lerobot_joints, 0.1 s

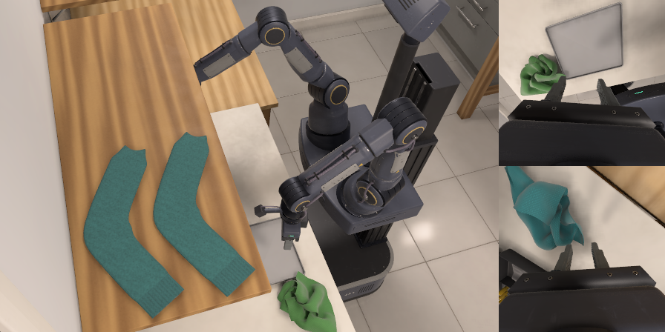R joints -11 37 -28 88 10 45 36, 558 -262 60, 20 14 -97, -78 -58 -24, 36. L joints -63 17 -74 111 -4 61 -28, 376 265 153, 0 0 -100, -35 -94 0, 60. Torso joints 463. Base. Camera 724 866 1466, -20 -54 -82, -95 30 3
{"right_j1.pos": -11.2, "right_j2.pos": 37.5, "right_j3.pos": -27.6, "right_j4.pos": 87.8, "right_j5.pos": 9.7, "right_j6.pos": 44.8, "right_j7.pos": 35.6, "right_grip.pos": 33, "left_j1.pos": -63.4, "left_j2.pos": 17.2, "left_j3.pos": -74.3, "left_j4.pos": 110.9, "left_j5.pos": -3.6, "left_j6.pos": 61.0, "left_j7.pos": -28.2, "left_grip.pos": 55, "t1.pos": 463.1, "forward.pos": 0.0, "left.pos": 0.0, "turn_left.pos": 0.0}

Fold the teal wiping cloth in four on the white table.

{"right_j1.pos": -11.4, "right_j2.pos": 38.2, "right_j3.pos": -27.9, "right_j4.pos": 87.2, "right_j5.pos": 9.4, "right_j6.pos": 45.2, "right_j7.pos": 36.1, "right_grip.pos": 28, "left_j1.pos": -63.4, "left_j2.pos": 17.2, "left_j3.pos": -74.2, "left_j4.pos": 110.8, "left_j5.pos": -3.6, "left_j6.pos": 61.0, "left_j7.pos": -28.2, "left_grip.pos": 55, "t1.pos": 463.1, "forward.pos": 0.0, "left.pos": 0.0, "turn_left.pos": 0.0}
